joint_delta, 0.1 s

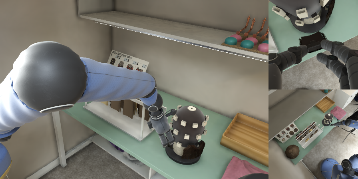R joints 39 141 -64 122 -40 9 -114, 296 -875 190, 31 -27 -91, -87 -47 -16, 21, tips 0 -22 176, 15 24 178, -15 18 177. Torso joints 508. Base. Camera -482 -799 850, 88 9 -47, 12 -99 5

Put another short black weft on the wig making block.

R536504433489561484367485t500505498i500493498m500500500 B500500500
